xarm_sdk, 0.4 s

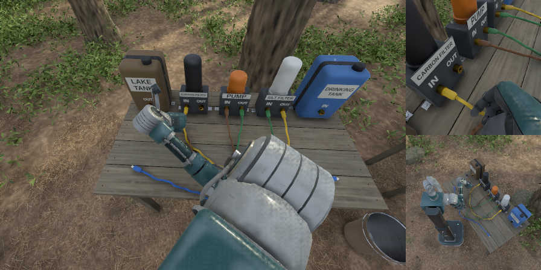R 472 -349 909, 60 -27 -75, -66 -70 -28, 19, tips 15 23 124, 15 71 126, 6 43 74, -10 40 66, -22 39 59. Base. Head -53 56. Camera 95 -60 1460, 34 -45 -83, -80 -60 0
arm.set_servo_cartesian([471.9, -348.7, 909.1, -159.7, -37.0, -56.0])
arm.set_gripper_position(172)
arm.move_thumb(14.9, 22.9, 124.2)
arm.move_index(14.7, 71.3, 125.5)
arm.move_middle(6.4, 43.5, 73.9)
arm.move_ring(-9.7, 40.1, 65.8)
arm.move_little(-21.7, 39.2, 59.3)
base.move(0.0, 0.0, 0.0)
head.move(-53.0, 55.9)

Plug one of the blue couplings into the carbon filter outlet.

arm.set_servo_cartesian([470.0, -297.3, 905.4, -164.5, -39.8, -36.6])
arm.set_gripper_position(174)
arm.move_thumb(14.5, 22.9, 124.8)
arm.move_index(14.6, 70.9, 125.4)
arm.move_middle(6.3, 43.4, 74.0)
arm.move_ring(-9.8, 40.2, 65.7)
arm.move_little(-21.4, 39.7, 58.5)
base.move(0.2, -0.2, 0.0)
